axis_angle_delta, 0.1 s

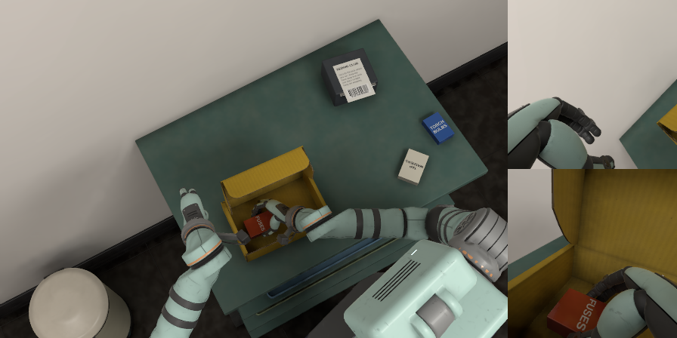R 459 -45 807, 20 54 -82, 94 -34 0, 42, tips 13 12 104, 18 66 105, 4 67 105. L 512 78 1098, 27 -15 -95, -90 31 -31, 27, tips 13 -20 104, 17 -59 105, 4 -59 105. Base. Camera 55 253 2469, 29 -22 -93, -70 -72 -5

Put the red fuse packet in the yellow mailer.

right position: 0.0 -0.1 -0.6; rotation: 0.52 0.30 -0.80 0.2; gripper: 2.7; thumb: 0.1 1.7 -0.3; index: 0.0 -1.1 -0.2; middle: 0.0 -0.7 -0.1
left position: 0.0 0.0 0.0; rotation: 0.81 0.59 -0.02 0.1; gripper: 2.6; thumb: 0.0 0.0 0.0; index: 0.0 -0.1 0.0; middle: 0.0 0.0 0.0
base: 0.0 0.0 0.0
